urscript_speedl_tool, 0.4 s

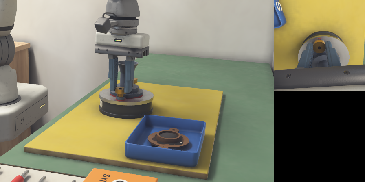R -26 240 905, 0 100 -1, -93 1 36, 24. Camera 325, 1 27 96, 100 -4 0

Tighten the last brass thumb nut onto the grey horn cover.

speedl(in_tool([0.000, 0.000, 0.000, -0.01, -0.01, 1.42]), a=5)
rq_move(255)
